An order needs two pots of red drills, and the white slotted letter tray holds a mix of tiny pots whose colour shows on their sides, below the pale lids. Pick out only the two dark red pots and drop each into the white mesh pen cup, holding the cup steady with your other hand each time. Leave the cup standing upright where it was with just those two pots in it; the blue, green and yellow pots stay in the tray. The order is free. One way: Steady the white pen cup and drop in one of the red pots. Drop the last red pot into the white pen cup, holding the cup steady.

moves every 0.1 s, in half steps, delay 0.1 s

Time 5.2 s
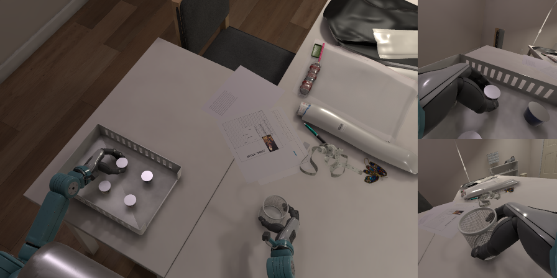C560 R566815365462556573589500546074t515503625i521591626m504593625e557786246 L439820410577562515519500402030t515477624i521432625m504432625e383803311

Rt501510500 L500486500t501492499
L500470500
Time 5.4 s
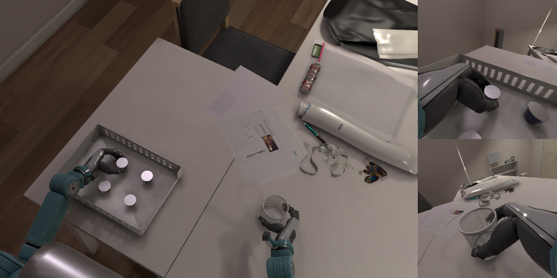C560 R566815365462556573589500546074t515503625i521591626m504592625e557786246 L439820410577562515519500402030t515477625i522432625m504433625e383803311

L503442503t501491498i499506499
L510416504
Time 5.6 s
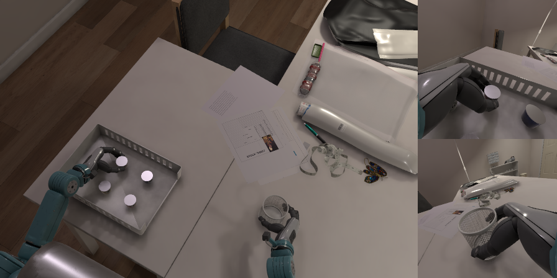C560 R566815365462556573589500546074t515502624i521590625m504592625e557786246 L439816410577562515519500402030t515477625i522432625m504433625e383803312

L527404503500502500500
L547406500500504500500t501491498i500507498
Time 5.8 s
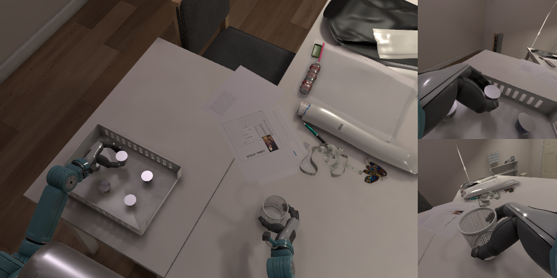C560 R566815365462556573589500546074t515502624i521590625m504592625e557786246 L441806411577562515519500402030t515477624i521432626m504433625e383802314

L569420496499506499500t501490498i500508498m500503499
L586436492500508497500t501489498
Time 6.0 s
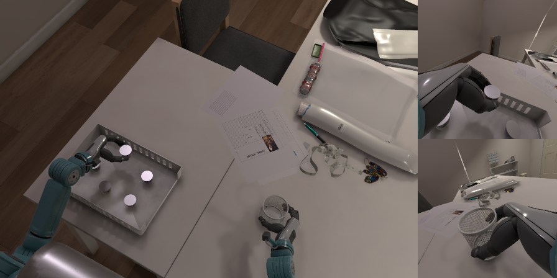C560 R566815365462556573589500546074t515502624i521590625m504592625e557786246 L447797410577562514517500401030t515477624i521432625m504433625e386802319

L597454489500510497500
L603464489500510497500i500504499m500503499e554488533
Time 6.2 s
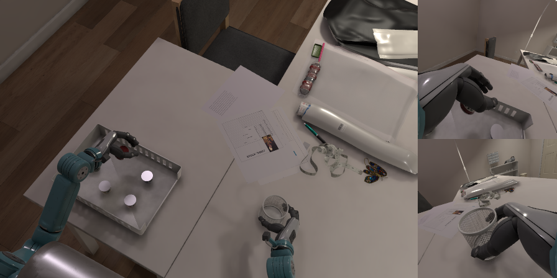C560 R566815365462556573589500546074t515502624i521590625m504592625e557786246 L456790409578561511514500401018t516470623i521438624m504435624e392801324

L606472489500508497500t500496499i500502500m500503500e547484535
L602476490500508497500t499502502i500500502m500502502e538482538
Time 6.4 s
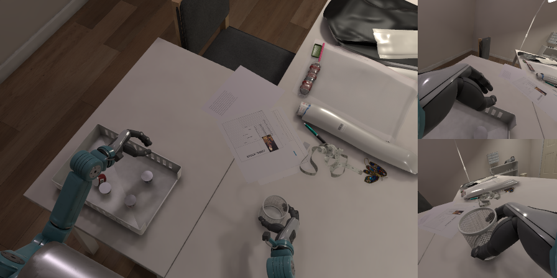C560 R566815365462556573589500546074t515502624i521590625m504592625e557786246 L467787408579561508510500401013t516467622i521440624m504436624e398799327

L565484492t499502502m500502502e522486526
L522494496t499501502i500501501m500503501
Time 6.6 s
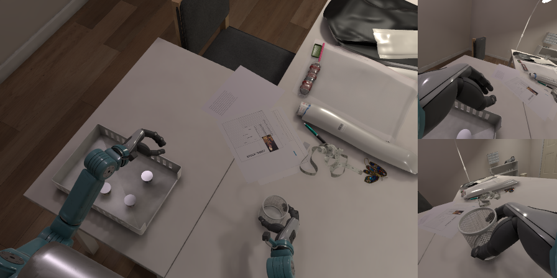C560 R566815365462556573589500546074t515502624i521590625m504592625e557786246 L478785407580560506508499400013t516467623i521440625m504437625e402798331

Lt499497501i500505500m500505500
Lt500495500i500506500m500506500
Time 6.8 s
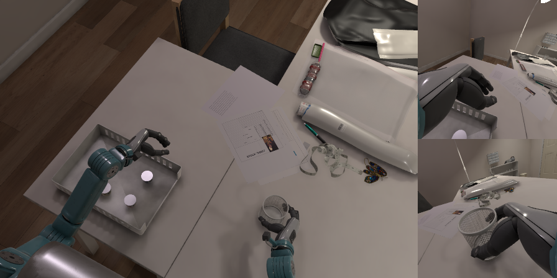C560 R566815365462556573589500546074t515502624i521590625m504592625e557786246 L479784407580560506508499400013t515468624i521440626m504439626e403797332

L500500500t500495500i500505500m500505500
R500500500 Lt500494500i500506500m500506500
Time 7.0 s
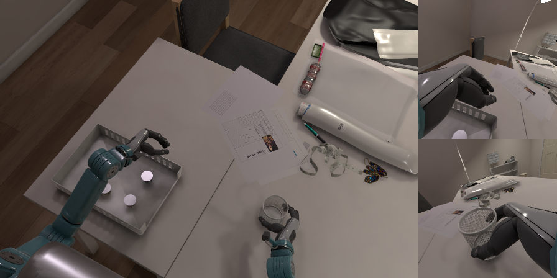C560 R566815365462556573589500546074t515502624i521590625m504592625e557786246 L479784407580560506508499400006t515465625i521444626m504443626e403797332

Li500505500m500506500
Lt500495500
